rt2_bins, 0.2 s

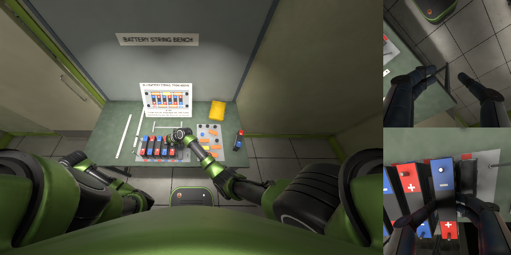R 452 137 954, 5 11 -99, -2 -99 -11, 28, tips 0 -23 145, 12 22 146, -12 22 146. L 197 561 1052, 0 0 -100, -76 64 -1, 40, tips 0 29 146, 12 -28 147, -12 -28 147. Base. Head 0 60. Camera 100 1 1834, 50 0 -87, 0 -100 0

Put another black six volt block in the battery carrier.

0 128 127 127 128 128 128 226 128 111 135 128 143 134 128 143 134 128 128 128 128 128 128 174 128 128 128 128 128 128 128 128 128 128 128 128 128 128
